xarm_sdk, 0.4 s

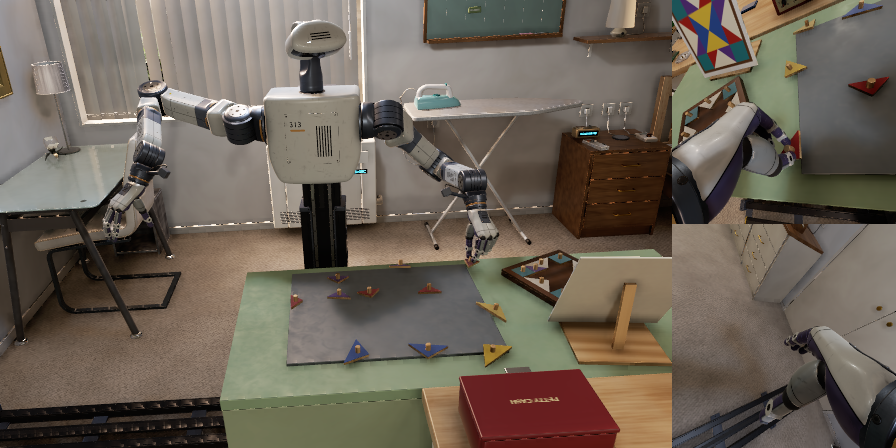R 320 -520 1021, 0 0 -100, 77 -64 0, 96, tips 15 -12 123, 21 106 124, 4 106 125, -13 107 122, -28 104 102. L 289 463 900, 3 -21 -98, -89 -45 7, 2, tips 15 -34 125, 16 -58 126, 6 -44 71, -10 -40 63, -21 -39 57. Base. Camera 1745 164 1684, -91 -6 -42, -4 100 -4
right.set_servo_cartesian([319.9, -519.5, 1021.1, 179.9, -0.2, 50.3])
right.set_gripper_position(850)
right.move_thumb(14.9, -12.1, 123.1)
right.move_index(21.1, 105.7, 124.2)
right.move_middle(4.0, 106.3, 125.3)
right.move_ring(-12.5, 106.7, 121.6)
right.move_little(-28.1, 104.4, 102.2)
left.set_servo_cartesian([289.2, 463.5, 900.5, 176.1, -11.6, -62.7])
left.set_gripper_position(15)
left.move_thumb(15.0, -34.1, 124.5)
left.move_index(16.2, -57.8, 126.0)
left.move_middle(6.3, -43.8, 70.7)
left.move_ring(-9.5, -40.2, 63.0)
left.move_little(-21.2, -39.2, 57.3)
base.move(0.0, 0.0, 0.0)

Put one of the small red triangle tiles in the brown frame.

right.set_servo_cartesian([320.4, -519.5, 1021.1, 179.9, -0.1, 50.3])
left.set_servo_cartesian([354.3, 514.8, 932.5, 176.3, -8.8, -56.9])
left.set_gripper_position(3)
left.move_thumb(15.1, -36.9, 124.6)
left.move_index(16.5, -54.2, 125.8)
left.move_middle(6.3, -43.6, 71.1)
left.move_ring(-9.6, -40.3, 62.8)
left.move_little(-21.0, -39.2, 57.6)
base.move(0.0, -0.2, 0.0)
